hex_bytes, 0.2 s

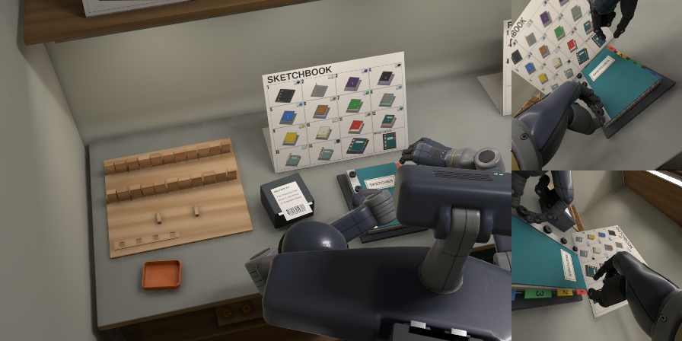R 377 1325 1095, -31 83 46, -86 -46 24, 9, tips 15 30 124, 15 64 126, 6 44 74, -10 40 66, -21 39 60. L 257 1361 938, 0 100 0, 3 0 -100, 13, tips 16 -34 124, 23 -63 125, 6 -61 125, -10 -40 64, -21 -39 58. Base. Camera 1422, -3 77 63, 100 4 0

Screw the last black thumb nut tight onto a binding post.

800800800800800800E7B8008008008008008008008008008008008008008008007FE8027FB7FE7FBC9FFFF7FB8178078008008008008008008018007E9800800800800800800
